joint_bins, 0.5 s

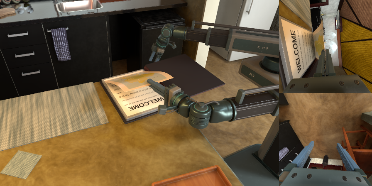R joints 44 83 88 0 -70 -26, 517 -628 896, 24 -24 -94, 33 93 -15, 80. L joints -10 134 140 -93 67 1, 767 -185 1110, 22 -98 -4, 0 -4 100, 2. Torso joints 632. Camera 1112 432 1609, -35 -71 -61, -90 43 1

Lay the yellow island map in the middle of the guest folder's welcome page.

128 128 128 128 128 128 255 126 130 129 64 129 139 0 128
